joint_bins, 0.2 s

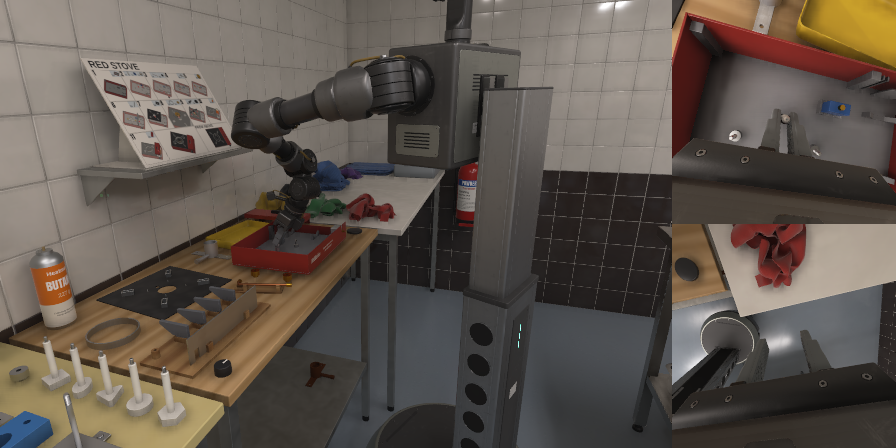R joints 120 58 -128 136 -72 -7 -40, 403 -381 259, 16 -6 -99, 39 -91 12, 45. L joints 79 20 -121 99 -66 -45 16, 537 218 54, 46 20 -86, 40 -92 0, 11. Torso joints 916. Camera -502 1033 513, 66 -69 -30, -73 -68 -2

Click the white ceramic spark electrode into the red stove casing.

127 127 128 127 128 128 127 105 127 128 128 126 131 128 124 0 128
